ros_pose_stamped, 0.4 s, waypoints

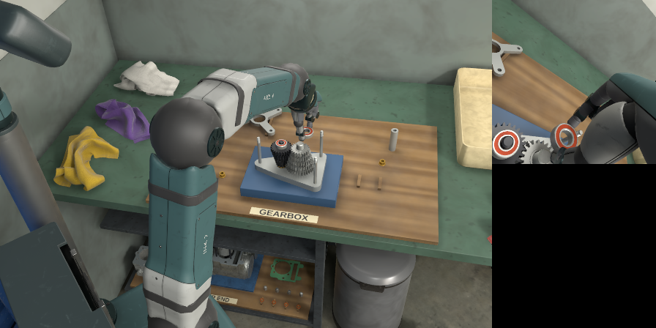R 538 276 159, 2 1 -100, 88 47 2, 19, tips 15 23 125, 15 68 125, 6 45 64. Base. Camera -69 -478 930, 37 64 -67, 83 -55 -7
pose: {position: {x: 0.5380, y: 0.2765, z: 0.1586}, orientation: {x: 0.513, y: 0.858, z: 0.010, w: 0.005}}
gripper: {position: 0.0187}
thumb: {thumb_x: 0.0148, thumb_y: 0.0226, thumb_z: 0.1245}
index: {index_x: 0.0149, index_y: 0.0682, index_z: 0.1253}
middle: {middle_x: 0.0064, middle_y: 0.0445, middle_z: 0.0644}
base: {forward: 0.0000, left: 0.0000, turn_left: 0.000}

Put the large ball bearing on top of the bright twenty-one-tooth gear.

pose: {position: {x: 0.5136, y: 0.2687, z: 0.1566}, orientation: {x: 0.509, y: 0.861, z: 0.006, w: 0.001}}
gripper: {position: 0.0035}
thumb: {thumb_x: 0.0159, thumb_y: 0.0294, thumb_z: 0.1230}
index: {index_x: 0.0157, index_y: 0.0616, index_z: 0.1240}
middle: {middle_x: 0.0064, middle_y: 0.0445, middle_z: 0.0643}
